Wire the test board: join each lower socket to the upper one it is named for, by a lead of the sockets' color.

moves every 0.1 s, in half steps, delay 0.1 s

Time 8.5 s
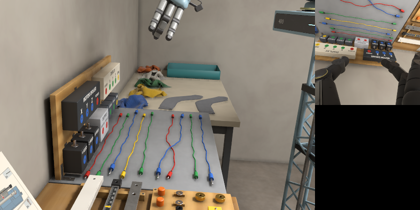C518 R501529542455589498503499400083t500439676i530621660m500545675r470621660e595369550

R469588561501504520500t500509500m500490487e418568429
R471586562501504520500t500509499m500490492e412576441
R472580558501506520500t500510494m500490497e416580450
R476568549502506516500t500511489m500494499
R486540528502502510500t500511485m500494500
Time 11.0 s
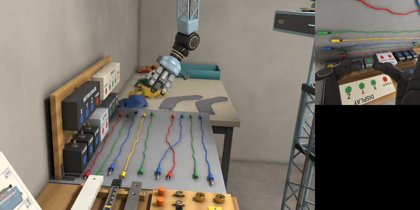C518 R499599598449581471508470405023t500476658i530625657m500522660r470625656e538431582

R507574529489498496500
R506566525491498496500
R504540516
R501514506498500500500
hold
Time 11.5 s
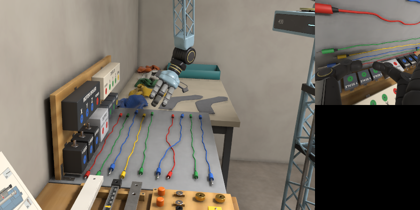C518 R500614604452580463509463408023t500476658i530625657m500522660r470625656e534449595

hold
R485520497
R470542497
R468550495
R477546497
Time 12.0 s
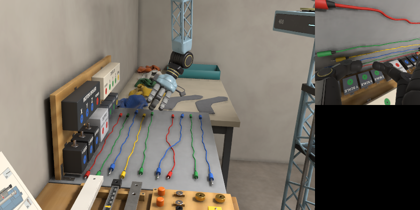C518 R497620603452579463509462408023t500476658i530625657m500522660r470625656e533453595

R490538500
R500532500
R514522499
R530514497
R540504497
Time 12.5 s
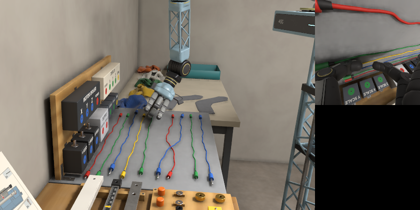C518 R496629603452579463509463408023t500476658i530625657m500522660r470625656e531463595

R545500498
R547500497
R542498496
R530486497
R514470499
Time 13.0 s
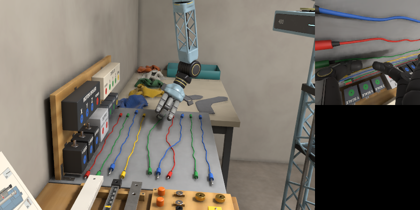C518 R508628602452579463509463408023t500476658i530625657m500522660r470625656e532463597

R500454500
R496442501500500498500
R496434501
R500438500
R500460498
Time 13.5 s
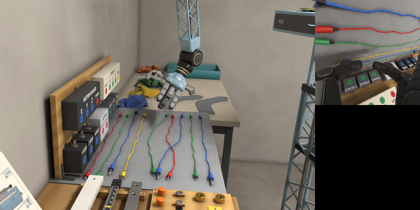C518 R508614602452580464508463408023t500476658i530625657m500522660r470625656e534450595

hold
hold
hold
R478502495
R456506488
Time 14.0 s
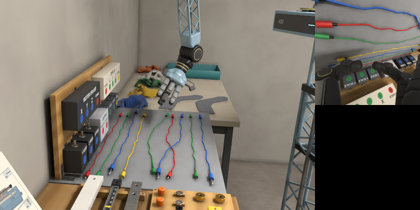C518 R508611602452580463508463408023t500476658i530625657m500522660r470625656e535446594

R440510481
R436510480
R439506484
R448506488
R469504491
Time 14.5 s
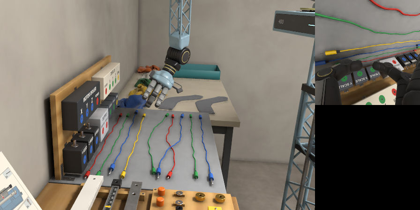C518 R492613598452580463508462408023t500476658i530625657m500522660r470625656e533448590

hold
hold
hold
R487520499
R475540498
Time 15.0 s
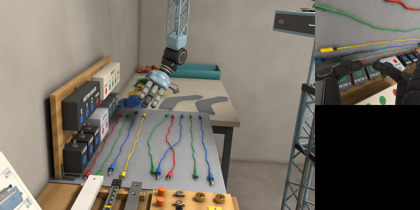C518 R489614597452580463508463408023t500476658i530625657m500522660r470625656e533448589

R471550499
R475544500
R488538501
R498532500
R508524500
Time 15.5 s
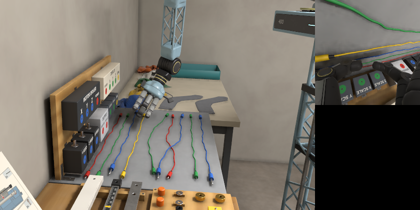C518 R484626596452580463508462408023t500476658i530625657m500522660r470625656e531460590

R520518497
R532510497
R540502497
R542500496
R542500496
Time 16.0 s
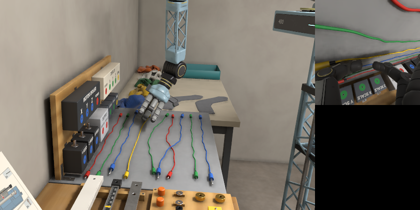C518 R491629596452580463508463408023t500476658i530625657m500522660r470625656e530463590

R542500496
R540496497
R524482498
R504466501
R496450499
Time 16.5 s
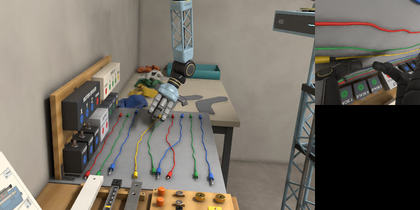C518 R500626595452580463508463408023t500476658i530625657m500522660r470625656e531461591

R496442499
R498438499
R498442500
R500464500
R500488500
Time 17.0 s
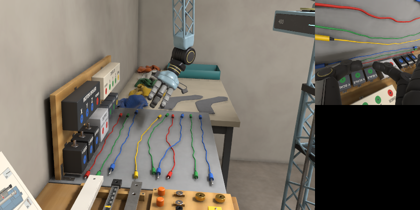C518 R499612595452580464508463408023t500476658i530625657m500522660r470625656e533447589

R500500500
hold
R497500503
R481504515
R461506528
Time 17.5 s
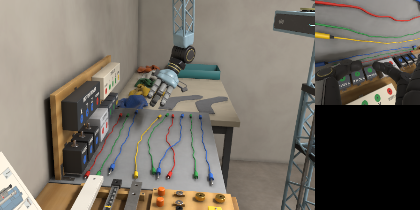C518 R498611596452580463508463408023t500476658i530625657m500522660r470625656e534445589

R447508537
R444508540
R446508539
R452506534
R472504521
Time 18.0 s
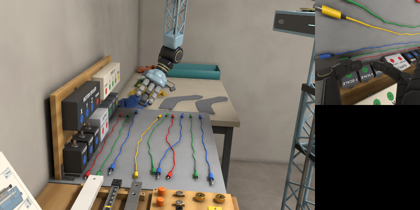C518 R484613605452580463508462408023t500476658i530625657m500522660r470625656e533449594

hold
hold
hold
R484520500
R467540501
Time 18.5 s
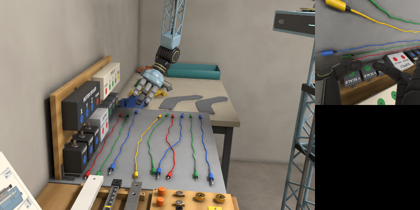C518 R482614607452580463508463408023t500476658i530625657m500522660r470625656e533451595

R467552500
R474548502
R488542501
R498534500
R514522497
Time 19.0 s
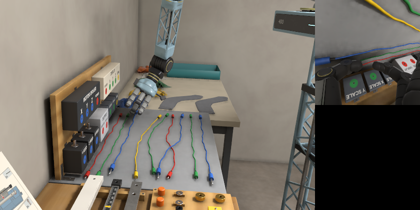C518 R475626607452580463509462408023t500476658i530625657m500522660r470625656e531463596

R528514497
R540506497
R542500496
R530486497
R516472498
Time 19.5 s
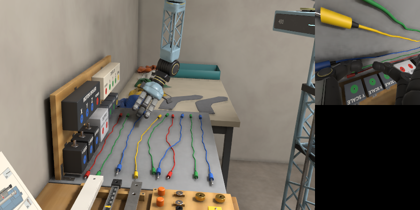C518 R483628606452580464508463408023t500476658i530625657m500522660r470625656e531465596

R504454499
R496442501
R496434501
R498436500
R500458500
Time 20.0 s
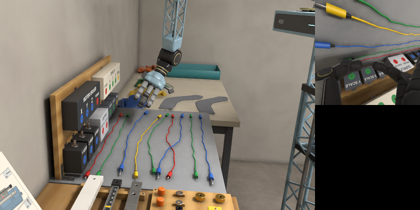C518 R484615607452580464508463408023t500476658i530625657m500522660r470625656e533453595

hold
hold
hold
hold
hold
